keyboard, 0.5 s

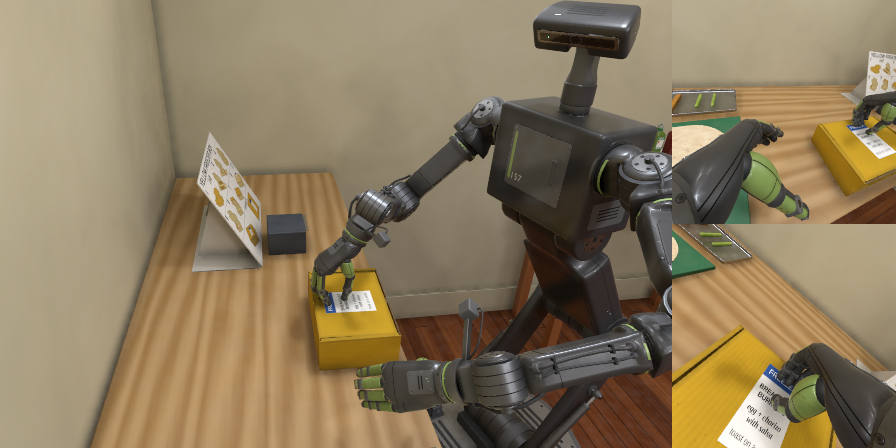R 15 669 913, 10 99 -5, -96 8 -27, 21, tips 15 29 124, 21 66 125, 4 64 125, -12 65 121, -28 67 109. L 117 634 642, -8 71 70, 99 0 11, 96, tips 15 12 123, 21 -106 124, 4 -107 125, -13 -107 122, -28 -104 102. Base. Camera 1565, 1 47 88, 100 -2 0

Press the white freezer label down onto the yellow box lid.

R> d24 s15 z6 index 0 0 1 middle 0 1 0
